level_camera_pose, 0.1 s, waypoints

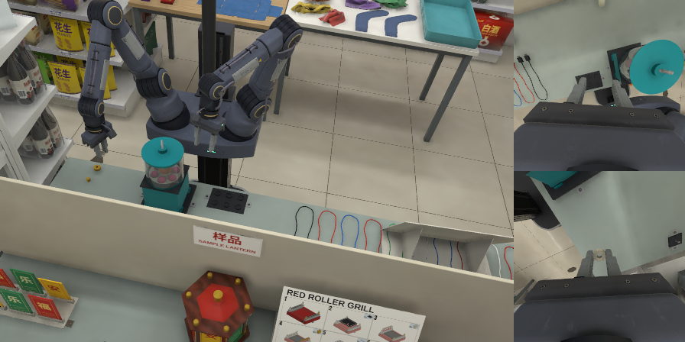R -494 1240 1193, -1 100 0, -50 -1 -86, 22. L -96 1074 1095, -10 98 -18, -87 0 49, 48. Base. Camera 1457, 6 74 68, 100 -8 0
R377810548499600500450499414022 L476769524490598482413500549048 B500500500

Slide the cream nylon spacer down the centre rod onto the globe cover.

R395794545500600500466500406000 L476769524490598482413500550048
